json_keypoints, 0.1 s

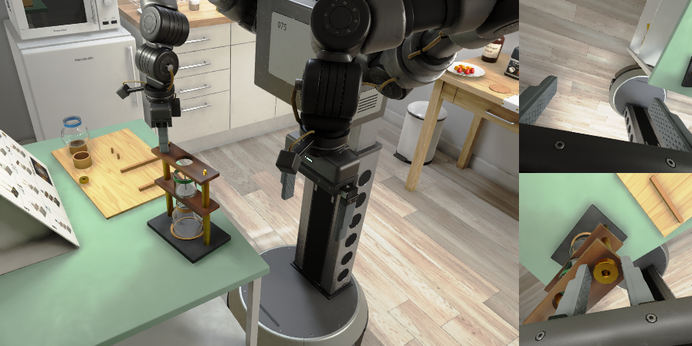R 478 -82 250, 0 0 -100, -45 -89 0, 37. L 472 431 379, 0 0 -100, 0 -100 0, 110. Base. Camera 881 794 820, -52 -64 -57, -79 61 5
{"right": {"points": [477.9, -81.2, 370.1, 490.9, -56.1, 250.0, 465.2, -107.0, 250.2]}, "left": {"points": [472.4, 430.6, 499.5, 472.3, 365.6, 379.5, 472.4, 495.6, 379.4]}, "base": [0.0, 0.0, 0.000]}

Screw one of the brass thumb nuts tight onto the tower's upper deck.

{"right": {"points": [477.9, -81.6, 370.4, 490.5, -56.2, 250.4, 465.2, -107.3, 250.5]}, "left": {"points": [472.4, 430.7, 499.5, 472.3, 365.6, 379.5, 472.4, 495.6, 379.5]}}
